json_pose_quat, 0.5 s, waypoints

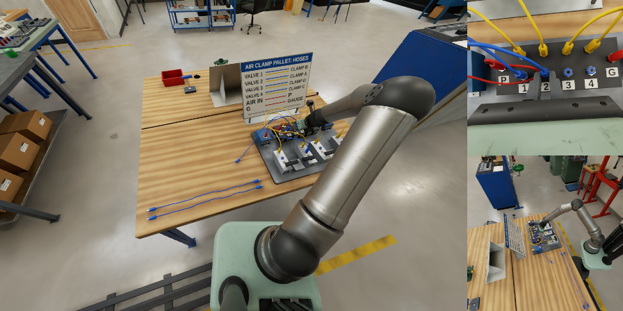R 637 -203 86, 51 15 -85, 29 -96 0, 14. Base. Head 0 55. Camera 3 151 714, 58 0 -82, 0 -100 0
{"arm": {"position": [0.637, -0.203, 0.086], "rotation": [0.040, -0.950, -0.143, -0.274], "gripper": 0.014}, "base": [0.000, 0.000, 0.000], "head": [0.001, 0.958]}

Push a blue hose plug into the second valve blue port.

{"arm": {"position": [0.638, -0.204, 0.080], "rotation": [0.041, -0.951, -0.142, -0.272], "gripper": 0.000}}
